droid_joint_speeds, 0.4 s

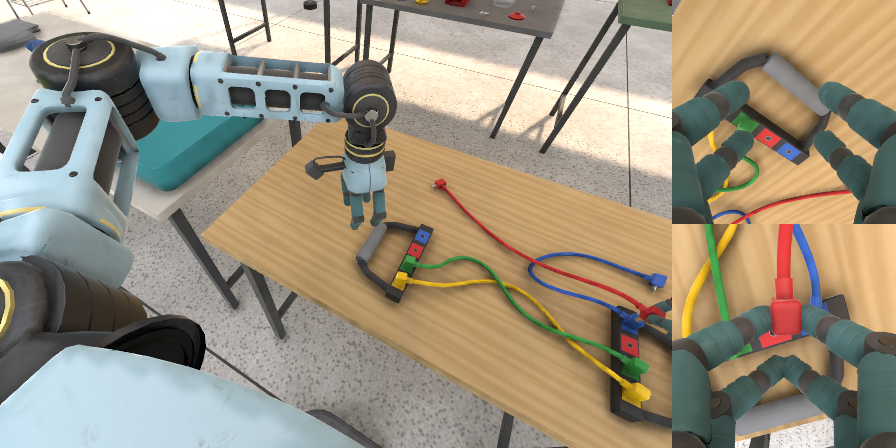R joints 69 62 -73 78 99 -77 29, 538 -335 104, 8 35 -93, 96 -28 -2, 10, tips 19 -12 129, 19 14 131, -19 4 129, -19 -4 129. L joints 101 50 -102 109 -85 83 99, 457 184 162, 1 -2 -100, 75 66 0, 41, tips 18 29 131, 19 -29 131, -19 -29 131, -19 29 131. Torso joints 713. Base. Camera 119 38 587, 53 31 -79, 51 -86 0

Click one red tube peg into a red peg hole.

[0.00, 0.03, -0.02, 0.03, -0.13, 0.01, -0.13, 1.00, 0.000, 0.000, 0.000, 0.000, 0.000, 0.000, 0.000, 0.000, 0.000, 0.000, 0.000, 0.000, 0.01, 0.01, -0.01, 0.00, 0.01, -0.01, -0.02, 0.63, 0.000, 0.000, 0.000, 0.000, 0.000, 0.000, 0.000, 0.000, 0.000, 0.000, 0.000, 0.000, 0.000, 0.000, 0.000, 0.000]
